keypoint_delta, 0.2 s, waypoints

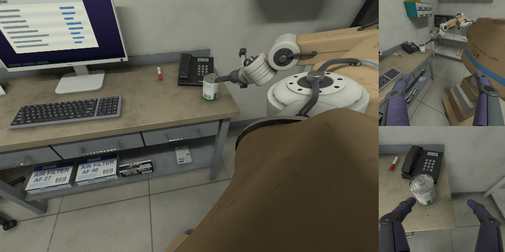R 173 399 621, -9 63 77, 99 0 11, 106, tips 0 -62 146, 0 61 147. L -360 144 41, 76 40 51, 58 -7 -81, 126, tips 0 75 146, 0 -74 147. Camera 1302, 0 74 68, 100 0 0

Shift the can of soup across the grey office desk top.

R481502500495498501504497502t500500500i500500500 L500500500500500500500500500
